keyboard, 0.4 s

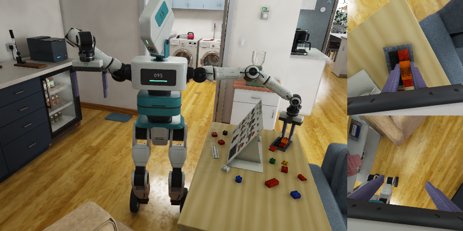R -386 419 1147, 0 100 0, -100 0 3, 128. L 735 767 1388, 1 100 1, 77 0 -64, 31. Base. Camera 812, 1 41 91, 100 -3 0

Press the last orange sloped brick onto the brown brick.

L> f1 z16
